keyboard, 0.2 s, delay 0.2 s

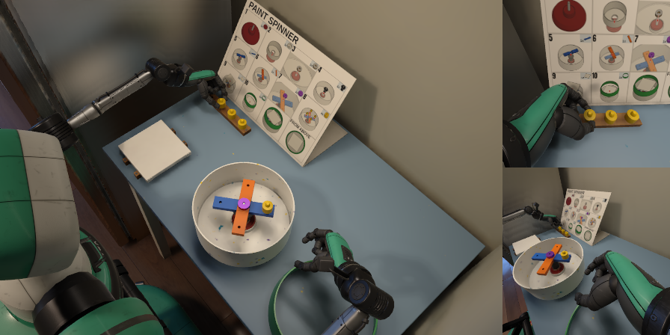R 121 923 366, -61 77 21, 32 0 95, 27, tips 15 18 124, 15 75 125, 6 43 74, -10 40 66, -22 39 60. L -87 1056 909, 50 80 -34, -57 1 -82, 10, tips 15 -28 124, 17 -62 126, 6 -44 68, -9 -40 60, -21 -40 54. Base. Camera 1096, 1 85 53, 100 -1 0

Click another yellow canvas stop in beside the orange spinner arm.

L> a1 r7 x10 middle 0 0 -2 ring -1 -1 -2 little 0 0 -1
